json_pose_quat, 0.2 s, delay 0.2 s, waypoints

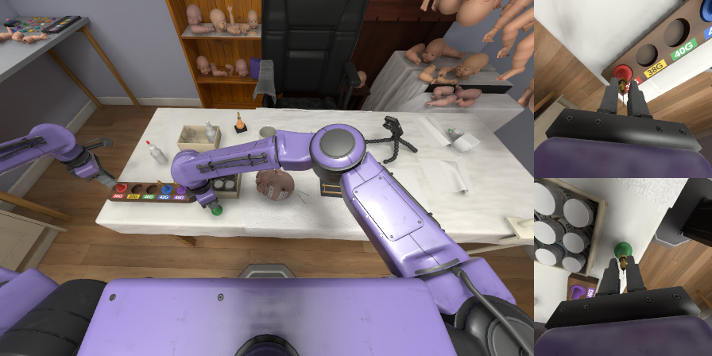R 372 189 84, 0 0 -100, -87 -50 0, 16. L 459 578 88, 0 0 -100, -78 -63 0, 20. Base. Head 0 58. Camera 119 0 651, 53 0 -85, 0 -100 0
{"right": {"position": [0.372, 0.189, 0.084], "rotation": [0.002, 0.866, -0.501, 0.000], "gripper": 0.016}, "left": {"position": [0.459, 0.578, 0.088], "rotation": [0.001, 0.903, -0.430, 0.000], "gripper": 0.020}, "base": [0.000, 0.000, 0.000], "head": [-0.001, 1.013]}

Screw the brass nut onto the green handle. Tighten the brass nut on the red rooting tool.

{"right": {"position": [0.372, 0.189, 0.083], "rotation": [0.002, 0.816, -0.578, 0.000], "gripper": 0.000}, "left": {"rotation": [0.001, 0.943, -0.332, 0.001]}, "base": [0.000, 0.000, 0.001], "head": [-0.002, 1.011]}
